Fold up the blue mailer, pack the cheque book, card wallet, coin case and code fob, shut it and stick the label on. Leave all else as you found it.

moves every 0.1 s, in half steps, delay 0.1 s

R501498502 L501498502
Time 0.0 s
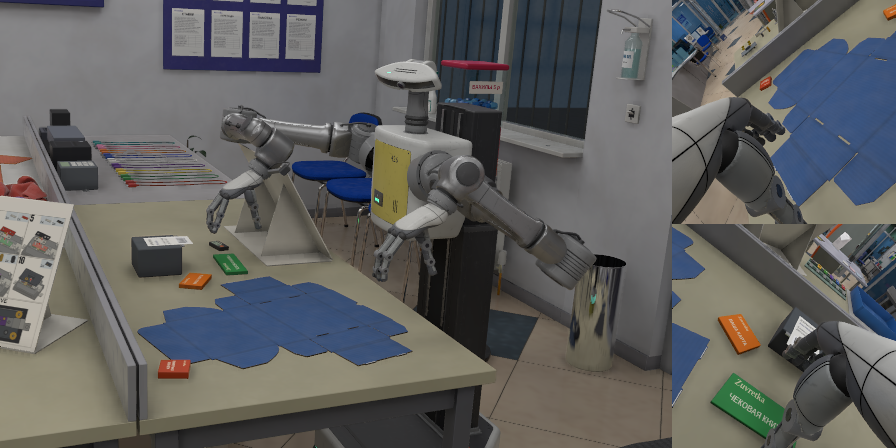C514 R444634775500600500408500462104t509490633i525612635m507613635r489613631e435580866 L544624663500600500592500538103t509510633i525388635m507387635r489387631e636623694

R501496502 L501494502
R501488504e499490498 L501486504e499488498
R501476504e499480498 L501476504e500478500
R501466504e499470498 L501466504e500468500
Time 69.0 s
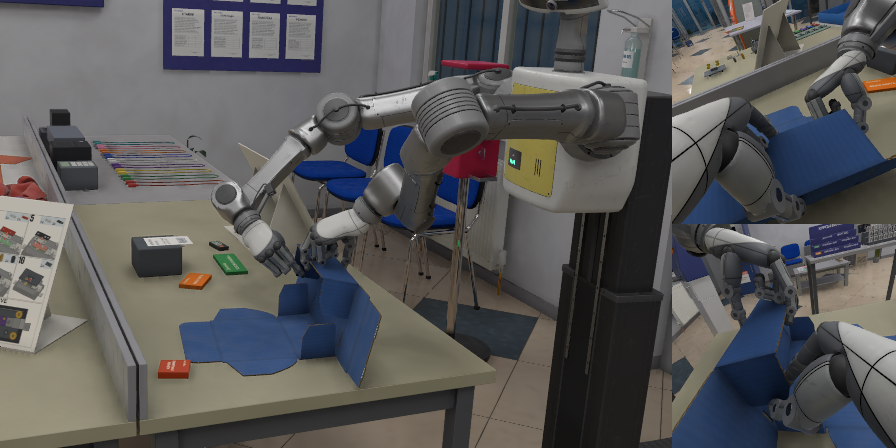C514 R488635690572570506508500400006t515531633i517559635m507547570r489546562e508558753 L501624668489594533596502526040t512489634i517414634m507451568r489453560e550534583

Rt498490501i499511501r500499505 Lt502479498
Rt498492500i500506500m500500502r500500504 Lt502479497
Rt499495500i500504500m500500502 Lt503473496i501517499
Rt500499500m500500502 Lt503470495i501520498
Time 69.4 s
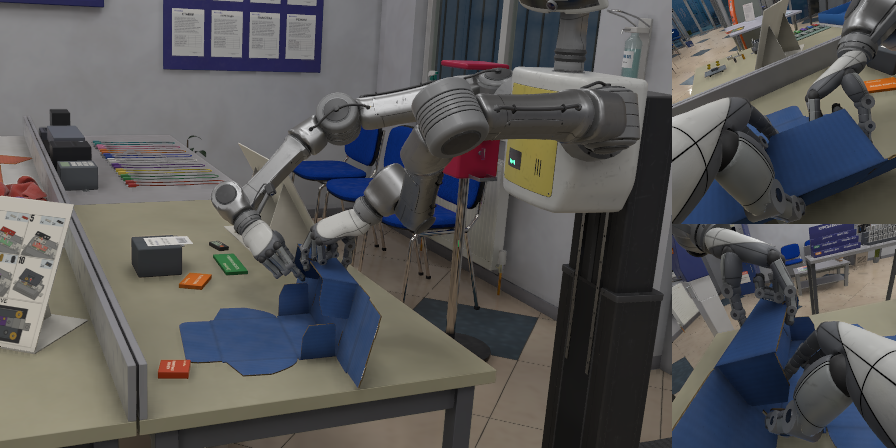C514 R488635690572570506508500400028t513518634i516578636m507547578r489543570e508558753 L502624668489594533596502526041t512489634i517413635m507452568r489453560e550534583

Rt500501500 Lt503469495
Rt500502500 Lt503472496
Rt500503500 Lt503473496i501519498
Lt503474496i501518498
Rt500503500 Lt503474496
Lt503474497i501516499
Lt503475497
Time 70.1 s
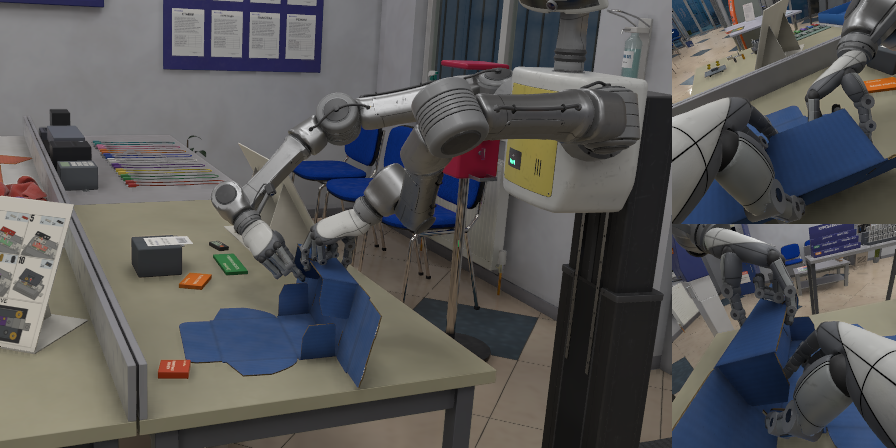C514 R488635690572570506508500400028t513519634i516581635m507547580r489544571e508558753 L502624668489594532596502526040t512489634i517414635m507452567r489453560e550534583

R502496499 Lt503475497
R485488499501502502500 L497498499501500497500t503473496i501517498
R461478496499504503500 L491498497503500495500t503472496i501518498
R448472494499506503500 L488498495502500493500t503472496
R448472494501506504500 L488498495502500493500t503473496e497484505
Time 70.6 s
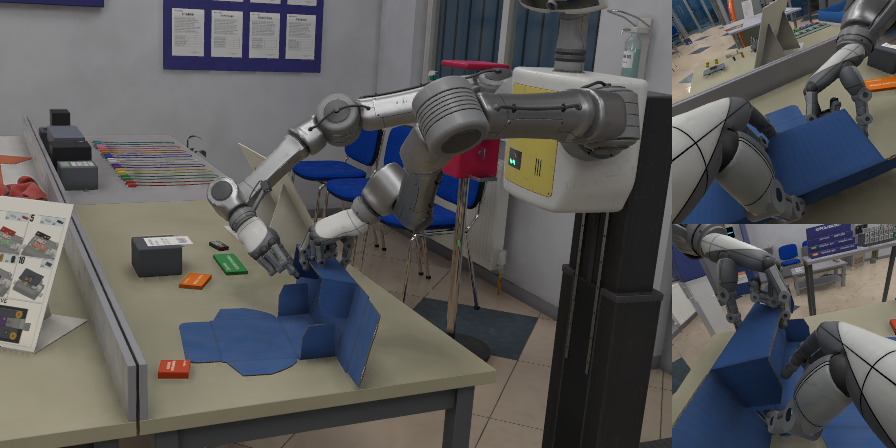C514 R483633689571570505506500400027t514521634i516581635m507547580r489544571e508559751 L501624667491594533596500526040t512489634i517414635m507452567r489453560e550533583

R453466496502510506500 L488498495503500495500t503473496
R459462503501516508500 L488498495503500495500t503473496
R474462517501522510500 L491500497503500495500t503473496
R494462527504528511500e489430598 L493500498501500496500t503473496
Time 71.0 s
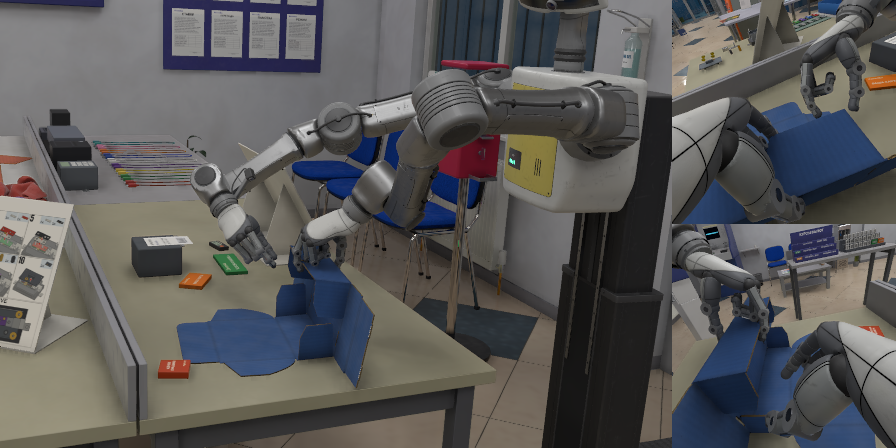C514 R471627688568573499498501400027t514521634i516581635m507547580r489544571e509561746 L498624666495594534596495526040t512489634i517414635m507452567r489453560e549530584

R507462529502532514500e500430618 L496498501t503473496
R512462530503534516500 Lt503473496i501517499
R514464529502532514500 L502498499t503473496
R513464527502532514500 Lt503473496
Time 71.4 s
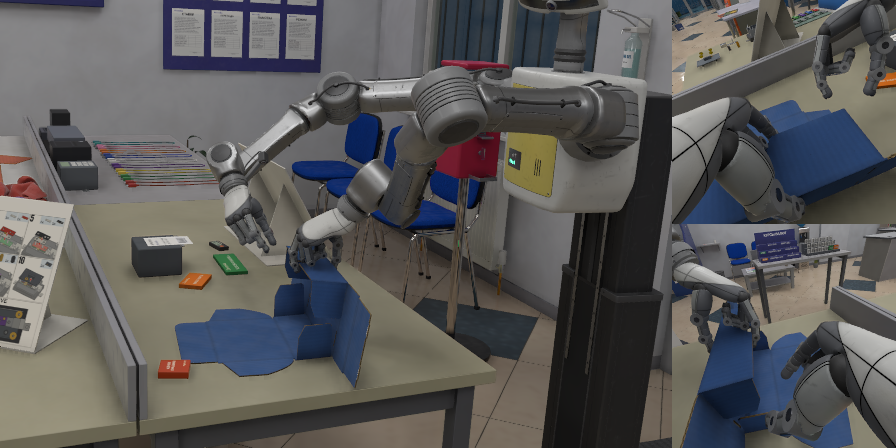C514 R470620694559579487476502403027t514521634i516581635m507547580r489544571e509544770 L496624667497594534596493526040t512489634i517414635m507452567r489453560e549529585

R511470522502528512500 Lt503473496
R510476518501522510500 Lt503473496
R507486510500512506500 Lt503473496i501518498
R503492503501504502500 Lt503473496
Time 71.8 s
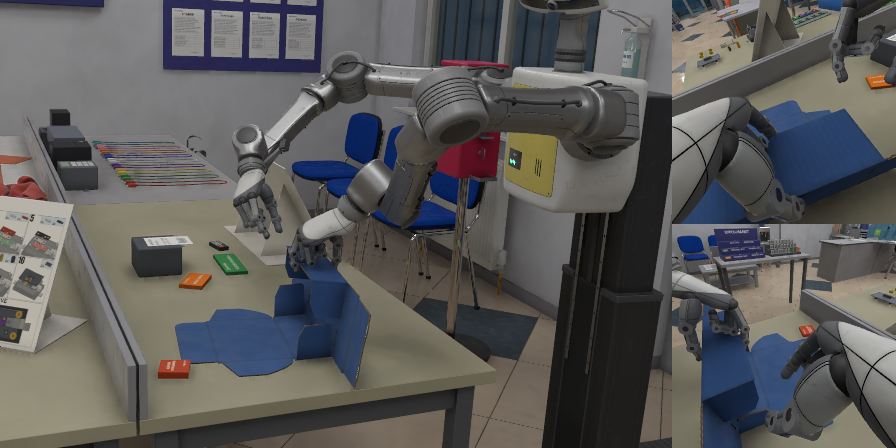C514 R472614699548585477456500410027t514521634i516581635m507547580r489544571e514534786 L496624666497594534596493526040t512489634i517413635m507452567r489453560e549530584

Lt503473496
R503498497 Lt503473496
R506498498 Lt503473496
R520500510499508503500 Lt503473496
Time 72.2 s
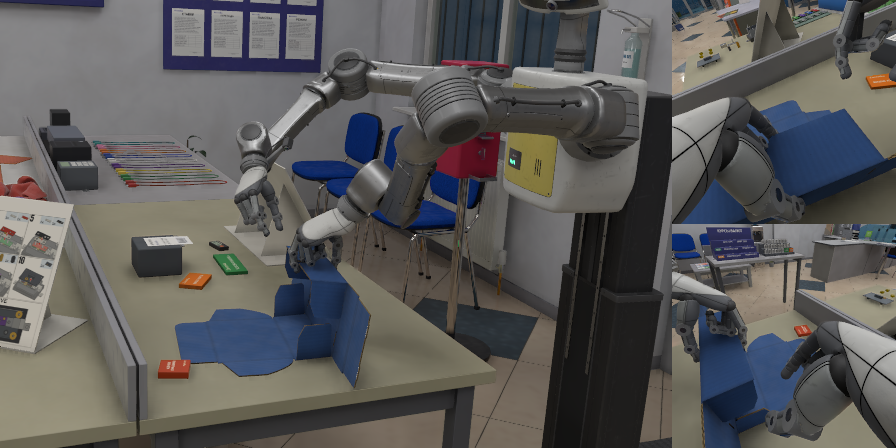C514 R472613699547585476455500411027t514521634i516581635m507547580r489544571e515533787 L496624666497594534596493526040t512489634i517414635m507452567r489453560e549530584

R538502528497516505500 Lt503473496i501517499
R561506546496524508500 Lt503473496
R575508556497532509500 Lt503473496
R582508560495534512500 Lt503473496
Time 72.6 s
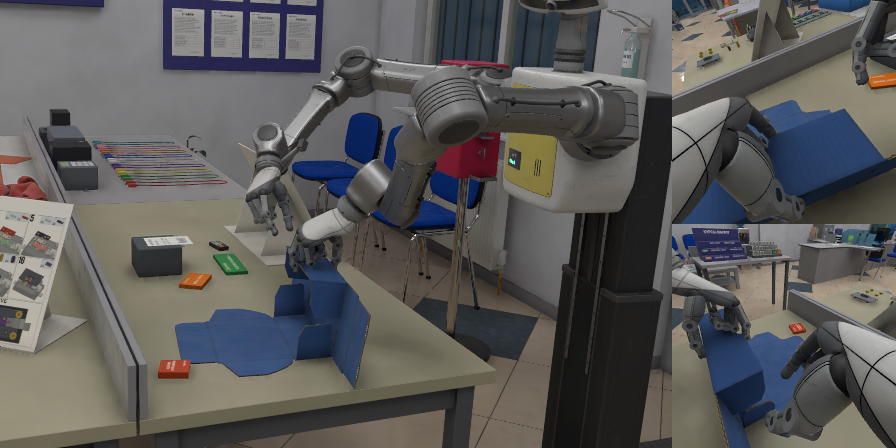C514 R479614704541586470445497417027t514521634i516581635m507547580r489544571e521532799 L496624666497594534596493526040t512489634i517413635m507452567r489453560e549530584

R584506559495534512500 Lt503473496i501519498
R584510557495534510500 Lt503473496
R578514555495534510500 Lt503473496
R558530544494530506500 Lt503473496i501518499
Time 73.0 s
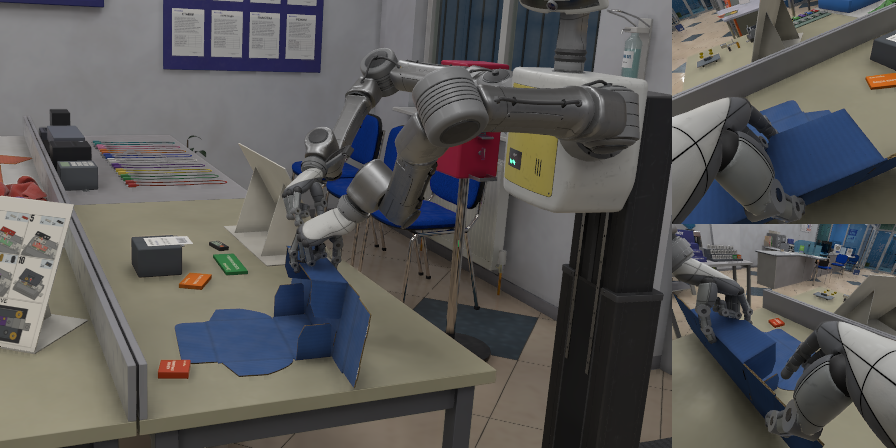C514 R494616715526588460428490432027t514521634i516581635m507547580r489544571e540534821 L496624666497594534596493526040t512489634i517413635m507452567r489453560e549530584

R535548531490524501500 Lt503473496
R510562518486518496500 Lt503473496
R489564506486512494500 L501500497501500497500t503473496
R471550495487504494500 Lt503472496i501520498
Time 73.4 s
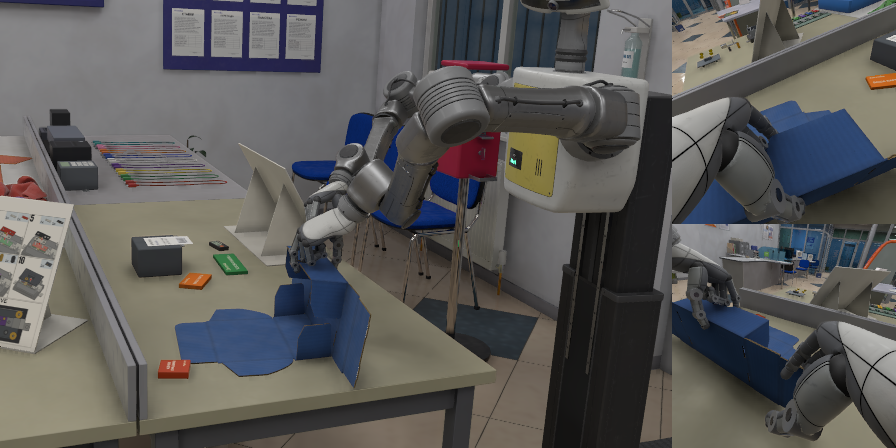C514 R503625724513585450415484450027t514521634i516581635m507547580r489544571e556551832 L496624666497594534596494526041t512489634i516413635m507452567r489453560e549530584

R456524487490496495500 Lt503471496
R448504481492488494500 Lt503471496
R446496477494484496500e448512462 Lt504472496i502520498
R446494475497480497500 Lt503472495
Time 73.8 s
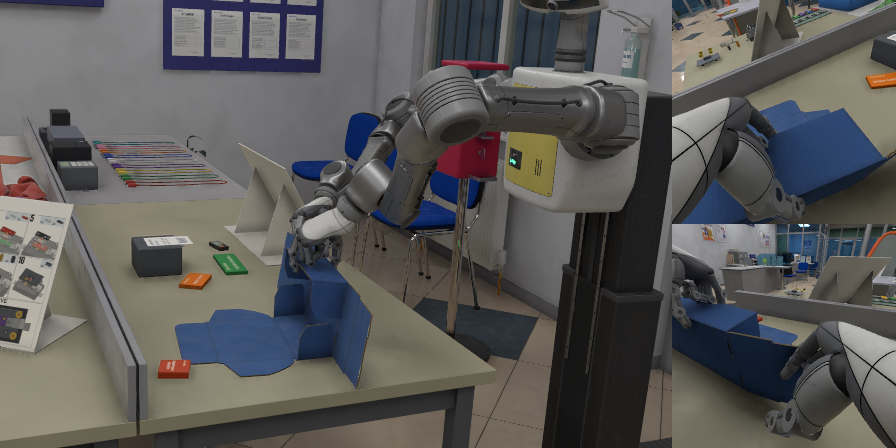C514 R496632723517581443414484451027t514521634i516580635m507547580r489544571e553562828 L496624666498594534596493526040t512489634i516413635m507452567r489453560e549529584

R449494472499476496500 Lt503472495
R451490465499476498500 Lt503472495
R457492459503476501500 Lt503472496
R462494453505474503500 Lt503473496i502519498
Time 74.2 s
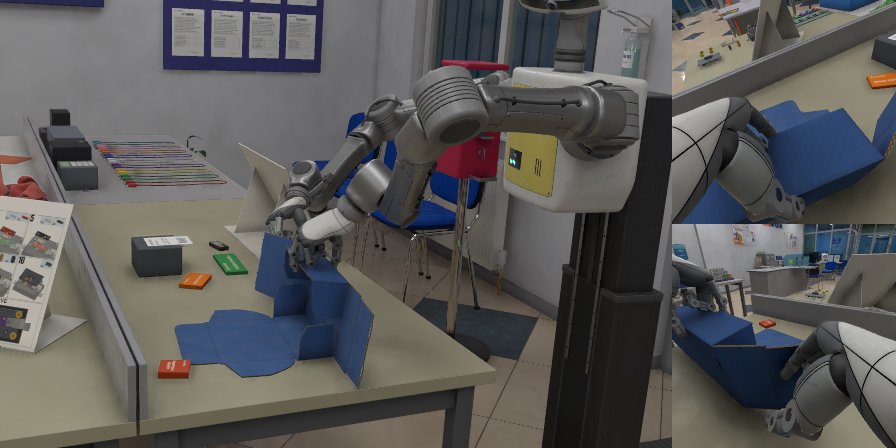C514 R483631716530578445424485436026t514521634i516580635m507547580r489544571e541563818 L496624666497594534596493527040t512489634i516413635m507452567r489453560e549530584

R467496450507472502500i500502500 Lt503474496
R472500446506470500500 Lt503474496i502518498
R478502444504468499500 Lt503474496i501517499
R487506445503466495500 Lt503475496i501516499
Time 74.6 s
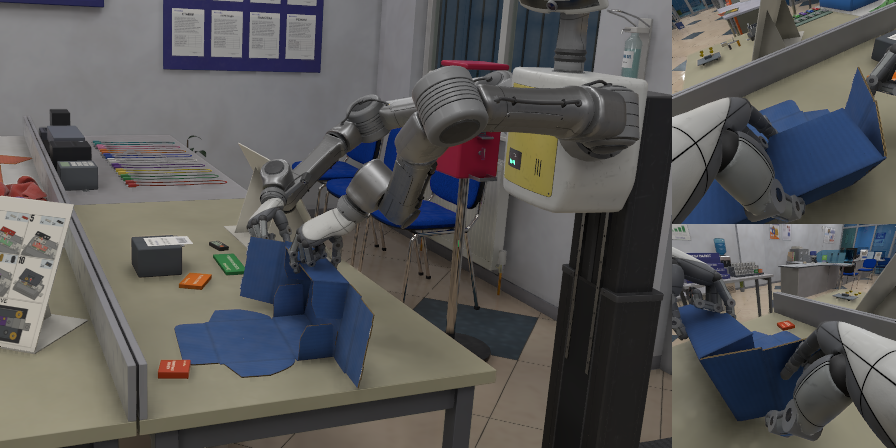C514 R477631708539580454438486423026t514521634i516580635m507547580r489544571e528563803 L496624666497594534596493527040t512489634i517413635m507452567r489453560e549529584

R496506447499466492500i499502500 Lt503475496
R503506451502466493500 Lt503475497
R506504458506466498500 Lt503475496i502518498
R506502467507466502500 Lt503474496
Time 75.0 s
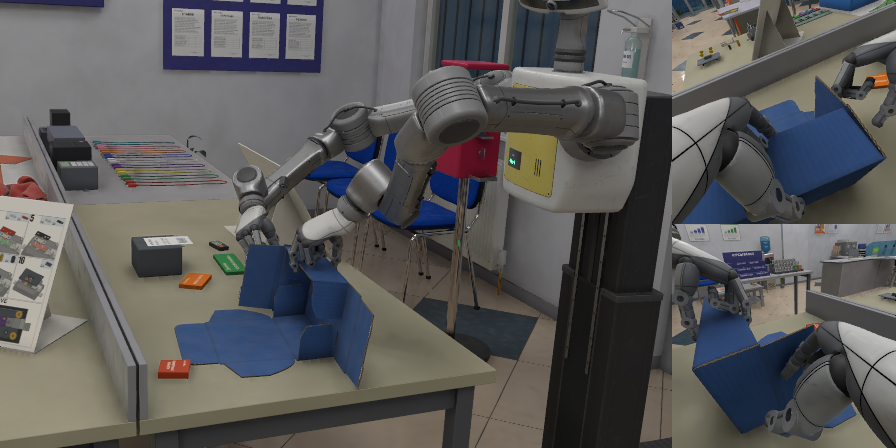C514 R474633696554578469462490408027t514521634i516581635m507547580r489544571e518566784 L496624666498594534596493527040t512489634i516413635m507452567r489453560e549529584

R510502467505464503500 Lt503473496
R514504470507462502500i501506501 Lt503473496i502516499
R515504474507462502500 Lt503473496
R516504478505466503500i500511502 Lt503473496
